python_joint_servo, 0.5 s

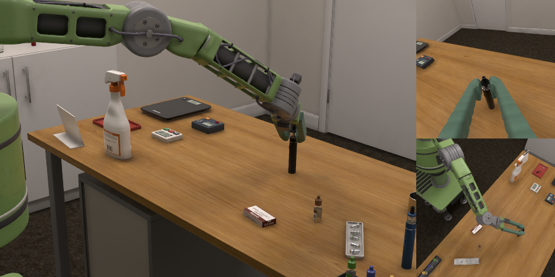R joints 20 90 35 73 45 76, 987 -108 126, 66 48 -57, 56 -83 -5, 18. Torso joints 85. Camera -386 -1366 784, 61 72 -34, 76 -65 0
arm.servo_j([0.355, 1.578, 0.605, 1.276, 0.791, 1.333])
arm.gripper.move(0.018)
torso.move(0.085)

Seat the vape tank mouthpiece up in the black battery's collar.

arm.servo_j([0.353, 1.563, 0.627, 1.277, 0.787, 1.328])
arm.gripper.move(0.000)
